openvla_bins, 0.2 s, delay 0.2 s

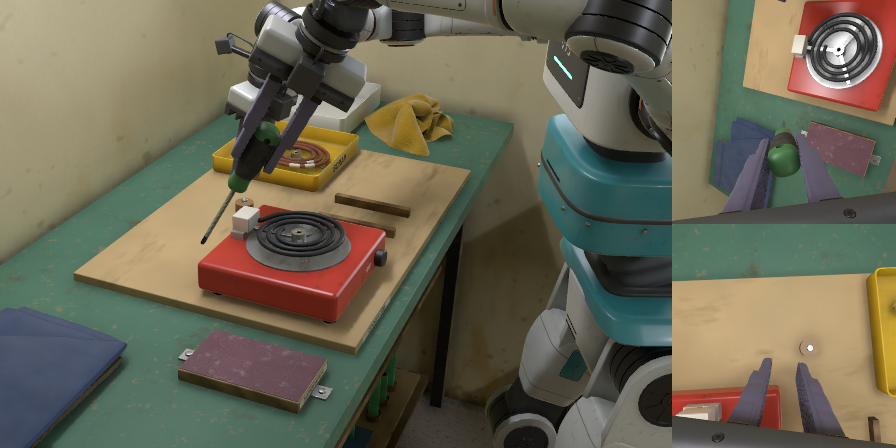R -148 -87 1446, -26 79 55, 54 -36 76, 32. L -100 -87 1090, -49 70 53, 87 43 24, 33. Base. Camera 714, 4 -89 -46

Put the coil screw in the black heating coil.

126 143 144 125 131 126 39 128 128 128 128 128 128 0 128 128 128
